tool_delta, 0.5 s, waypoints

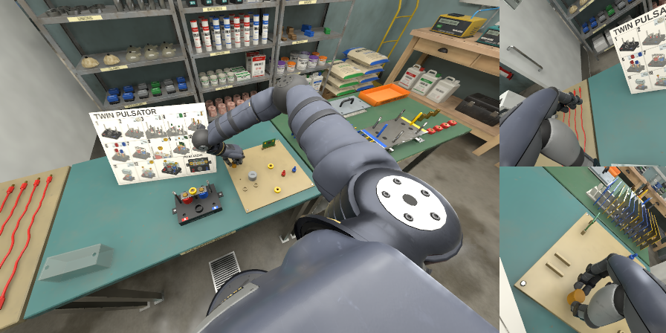R -72 574 486, 0 100 1, 88 0 47, 16, tips 15 32 124, 24 63 126, 7 62 125, -10 40 63, -21 39 57. L -534 262 165, 0 100 0, 63 0 -78, 96, tips 15 12 123, 21 -106 124, 4 -106 125, -13 -107 122, -28 -104 102. Base. Head -39 51. Camera 610, 0 78 63, 100 0 0

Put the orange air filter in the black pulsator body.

R433448458500500500485t501508498i499496499m500497499r500501496l500501497 L500500500 B500500500 E501500
